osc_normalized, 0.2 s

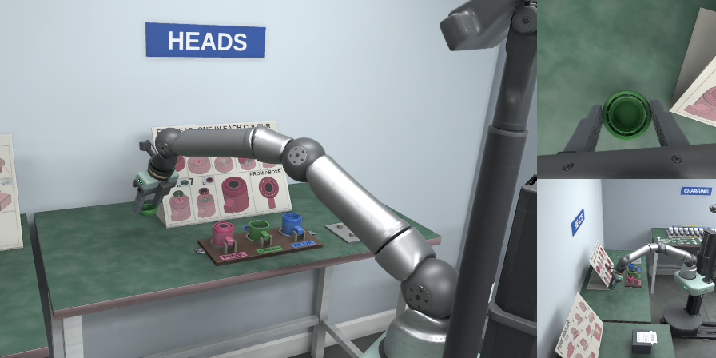R 828 48 89, 44 -2 -90, -3 -100 0, 54. Base. Camera -229 933 644, 56 -76 -32, -79 -61 6

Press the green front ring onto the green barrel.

[-0.216, -0.156, 0.025, -0.001, 0.002, -0.061, 0.11, 0.000, 0.000, 0.000]
